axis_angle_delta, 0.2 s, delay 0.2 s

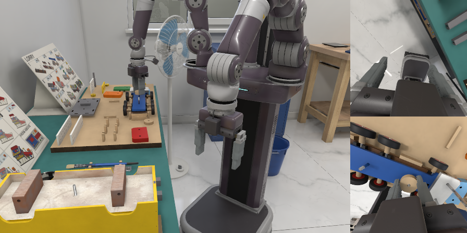R 213 -411 97, 0 0 -100, -21 -98 0, 36. L 524 184 125, 0 0 -100, 0 -100 0, 94. Base. Camera 1049 458 483, -72 -57 -40, -62 79 1

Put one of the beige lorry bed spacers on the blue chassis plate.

right position: 0.1 -0.1 -0.2; rotation: 0.32 0.87 0.37 0.1; gripper: 3.0
left position: 0.0 0.0 0.0; rotation: -0.47 -0.88 0.00 0.1
base: 0.0 0.0 0.0
